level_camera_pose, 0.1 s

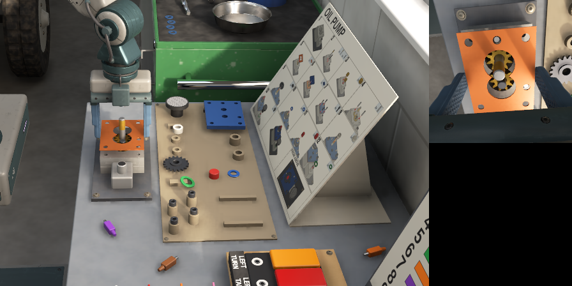R -143 697 1138, 1 100 -1, 99 -1 10, 84. Base. Camera 766, 3 53 85, 100 -5 0
R464674534501600499599499510084 B500500500

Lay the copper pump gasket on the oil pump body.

R464676534501600499599499510073
